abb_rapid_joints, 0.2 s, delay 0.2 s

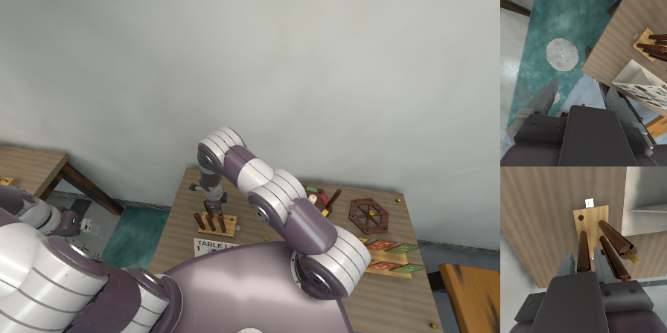R joints -34 71 4 91 0 14 141, 407 43 163, 1 0 -100, -96 30 0, 38. L joints 46 12 23 115 0 31 -46, 280 420 406, -1 -1 -100, 0 -100 1, 94. Torso joints 957. Base. Camera 12 -12 1021, 55 -12 -83, -21 -98 0
T_ROB_R: MoveAbsJ [-33.7,71.0,3.8,90.7,-0.1,14.1,141.0], vmax, fine, tool0;
T_ROB_R: g_MoveTo 37.7;
T_ROB_L: MoveAbsJ [46.4,11.8,23.2,114.6,-0.2,30.9,-46.3], vmax, fine, tool0;
T_ROB_L: g_MoveTo 94.0;
Set_torso [957.1];
Set_base [0.0,0.0,0.0];

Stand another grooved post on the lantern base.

T_ROB_R: MoveAbsJ [-33.7,71.1,3.7,90.5,-0.1,14.4,141.1], vmax, fine, tool0;
T_ROB_R: g_MoveTo 0.0;
Set_base [0.2,0.1,0.0];
